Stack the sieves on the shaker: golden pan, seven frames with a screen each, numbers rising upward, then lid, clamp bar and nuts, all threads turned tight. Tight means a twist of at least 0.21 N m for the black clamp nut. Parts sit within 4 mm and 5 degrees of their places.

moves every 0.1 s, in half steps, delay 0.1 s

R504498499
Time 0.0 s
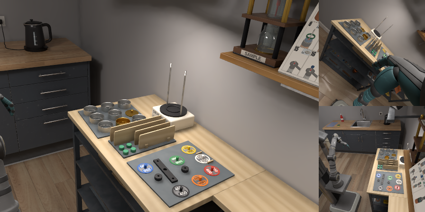C526 R371636490500600500586500551081t513490603i518589604m503590605e398626423

R504496499
R504486499e500488500
R503474500e500474500
R502458499e500458500
R502446499e498450501
R502434499e494450505
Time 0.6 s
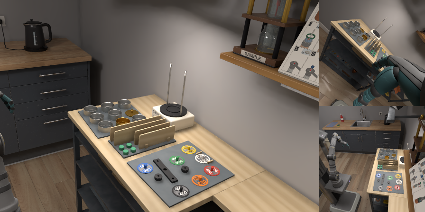C526 R371632490500600500586500551081t513490603i518589604m503590605e398622424

R503432500e493448504
R503434500e491448502
R504440499e494446500
R504444499e502446499
R504446499e503446500
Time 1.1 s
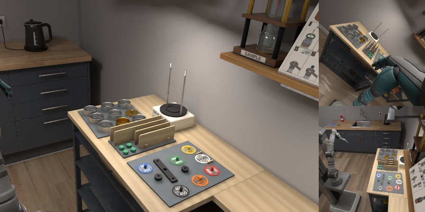C526 R371619490500600500586500552081t513490603i518589604m503590605e397611424

R503446500e500446500
R502444499e499446498
R502444499e500444500
R503442497e500444500
R504444499e503444500
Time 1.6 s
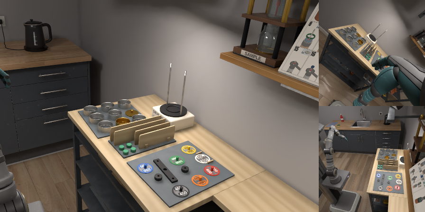C526 R371608490500600500586500552081t513490603i518589604m503590605e397600424

R504444499e500444500
R503446500e501444502
R504446499e503444500
R504450499e506444500
R504460499e509444495
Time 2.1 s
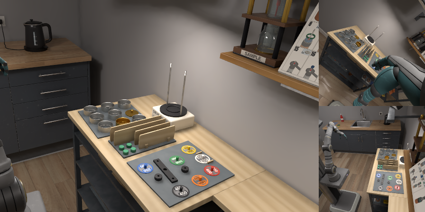C526 R371596490500600500586500551081t513490603i518589604m503590605e397588424

R503474500e507460496
R503486500
hold
hold
hold
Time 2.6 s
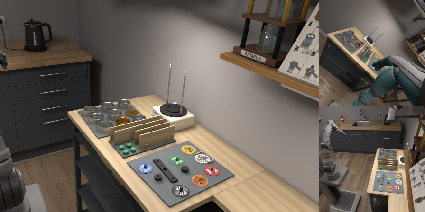C526 R371591490500600500586500552081t513490603i518589604m503590605e398581423

B501502500
B504506501
B507513501
B511521502
B516529502
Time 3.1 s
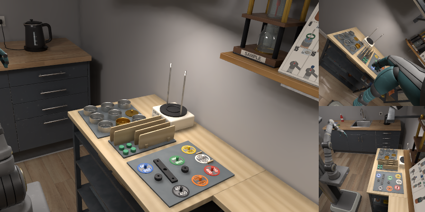C526 R371591493500600500586500552081t513490603i518589604m503590605e398581426

B520536503
B523542503
B525547504
B528552504
B530556505
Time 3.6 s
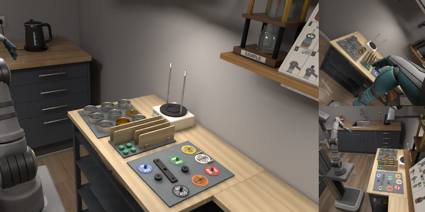C526 R369591517500600500585500553081t513490603i518589604m503590605e397581448

B532559505
B534562505
B535564505
B535565505
B535565505
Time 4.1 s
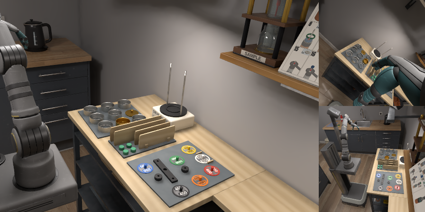C526 R365591553500600500584500554081t513490603i518589604m503590605e394581484

B535564505
B534562505
B532559505
B530556505
B528552504
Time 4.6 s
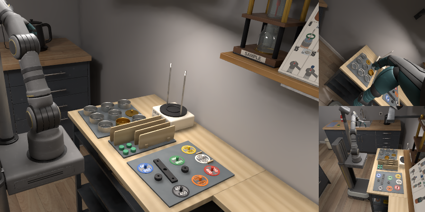C526 R360591589500600500583500556081t513490603i518589604m503590605e391581521

B526547503
B523541503
B519535503
B515529503
B511522502
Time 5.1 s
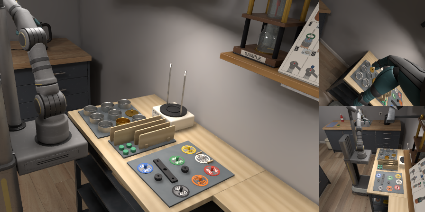C526 R357591614500600500582500557081t513490603i518589604m503590605e388581548

B508514501
hold
hold
hold
R502500499
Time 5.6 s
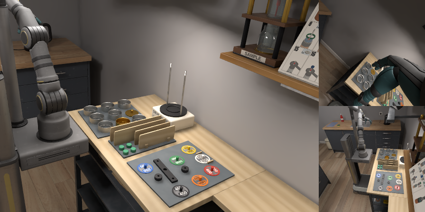C526 R356591619500600500582500557081t513490603i518589604m503590605e387581555

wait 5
Ri501500500
Ri502500500m501500500
Rm502500500
hold
hold
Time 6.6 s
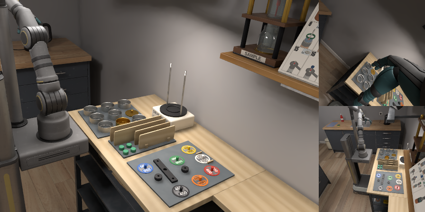C526 R356591619500600500582500557081t513490603i520589604m505590605e387581555

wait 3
B502500500
B506500500
B507500500
hold
hold
